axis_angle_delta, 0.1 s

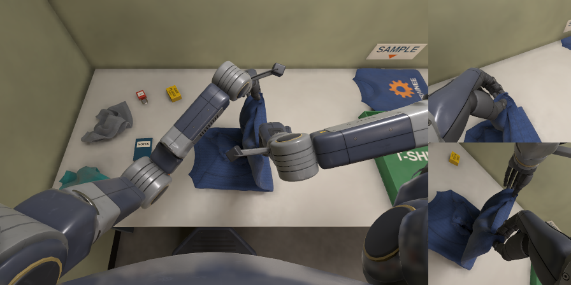R 356 -143 287, 0 -11 -99, 100 0 0, 2, tips 16 42 123, 21 60 126, 4 58 125, -12 52 122, -28 54 109. L 553 -141 286, 0 -42 -91, -100 0 0, 5, tips 17 -41 122, 21 -61 125, 5 -59 125, -13 -56 122, -28 -57 109. Base. Head 0 62. Camera 99 -1 821, 47 0 -88, 0 -100 0

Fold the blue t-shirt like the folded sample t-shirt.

right position: -0.1 -2.8 1.7; rotation: 1.00 0.05 0.00 1.1; gripper: 0.0; thumb: 0.2 2.0 -0.9; index: 0.0 -1.5 -0.5; middle: 0.1 -0.7 -0.3; ring: 0.0 0.0 0.0; little: 0.0 0.0 0.0
left position: -0.2 -2.7 1.7; rotation: -0.94 -0.27 -0.19 0.1; gripper: 0.0; thumb: 0.1 -1.8 -0.8; index: 0.0 1.4 -0.5; middle: 0.0 0.6 -0.3; ring: 0.0 0.1 0.0; little: 0.0 0.0 0.0
base: 0.0 0.0 0.0
